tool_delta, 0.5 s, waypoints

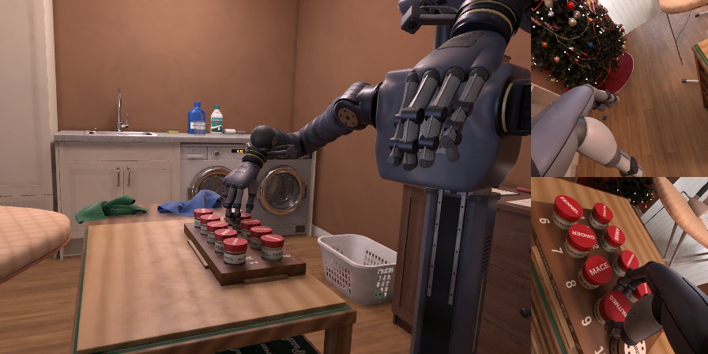R -51 254 969, -3 100 0, -52 -1 -85, 41, tips 14 19 124, 24 75 125, 5 75 125, -10 43 56, -22 41 51. L 182 33 421, 0 100 0, 76 0 65, 96, tips 15 12 123, 21 -106 124, 4 -106 125, -13 -107 122, -28 -104 102. Base. Camera 334, 1 16 99, 100 -4 0

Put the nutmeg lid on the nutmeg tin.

R499499496500500500514t500491500i500509500m500508500r500499502l501499501 L500500500 B500500500
